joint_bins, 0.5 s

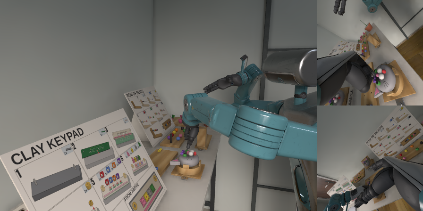R joints 96 52 -16 144 79 -86 149, 478 -127 313, 30 95 -12, 86 -32 -39, 96, tips 15 -12 123, 21 106 124, 4 106 125. L joints 134 44 -99 109 110 -47 -21, 573 73 100, 19 -7 -98, -18 98 -10, 0, tips 21 -44 81, 17 -48 125, 6 -44 74. Torso joints 62. Camera 451 915 408, 27 -95 -18, -96 -27 0

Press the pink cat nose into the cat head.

128 128 127 128 127 128 128 255 128 128 128 128 128 128 128 128 128 120 131 124 132 119 135 128 0 128 128 128 128 128 128 128 128 128 128
